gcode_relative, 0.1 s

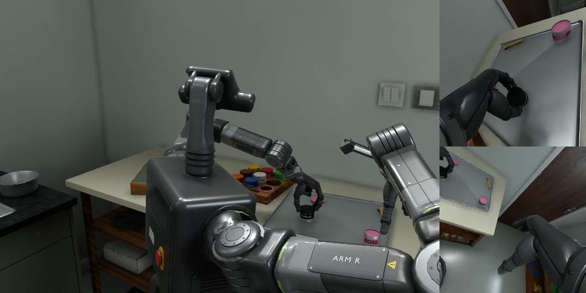R 416 -187 231, 0 0 -100, 94 34 0, 96, tips 15 -12 123, 21 106 124, 4 106 125, -13 107 122, -28 104 102. L 484 258 50, 0 0 -100, -100 8 0, 46, tips 15 -16 124, 24 -77 125, 7 -77 125, -10 -42 56, -22 -42 51. Base. Camera -222 -781 646, 34 89 -29, 93 -36 -1

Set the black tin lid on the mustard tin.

T2 G91 G1 X0.0 Y0.0 Z0.0 A0.0 B0.0 C0.0 S47.2
T2 M100 (thumb) -0.1 2.1 0.0
T2 M100 (index) 0.2 -1.2 0.1
T2 M100 (middle) 0.0 -1.2 0.2
